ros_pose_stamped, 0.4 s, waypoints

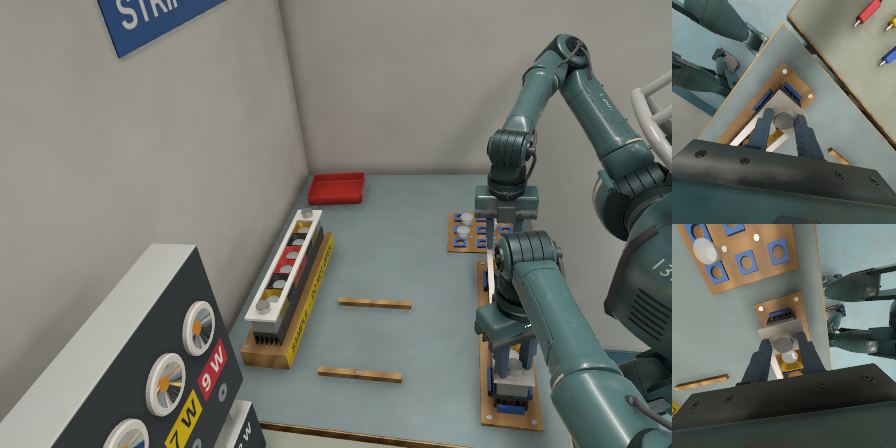R 306 -179 95, 0 -1 -100, -100 10 0, 36. L 326 123 92, 0 0 -100, 90 44 0, 31. Base. Camera 440 645 715, 19 -81 -56, -98 -15 -12
right_pose: {position: {x: 0.3064, y: -0.1788, z: 0.0947}, orientation: {x: 0.672, y: -0.740, z: 0.001, w: 0.004}}
right_gripper: {position: 0.0360}
left_pose: {position: {x: 0.3259, y: 0.1232, z: 0.0924}, orientation: {x: -0.531, y: -0.848, z: 0.000, w: 0.000}}
left_gripper: {position: 0.0312}
base: {forward: 0.0000, left: 0.0000, turn_left: 0.000}

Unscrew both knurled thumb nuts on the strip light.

right_pose: {position: {x: 0.3062, y: -0.1786, z: 0.0926}, orientation: {x: 0.670, y: -0.743, z: 0.001, w: 0.004}}
right_gripper: {position: 0.0135}
left_pose: {position: {x: 0.3260, y: 0.1233, z: 0.0926}, orientation: {x: -0.523, y: -0.853, z: 0.000, w: 0.001}}
left_gripper: {position: 0.0135}
base: {forward: 0.0000, left: -0.0002, turn_left: 0.000}
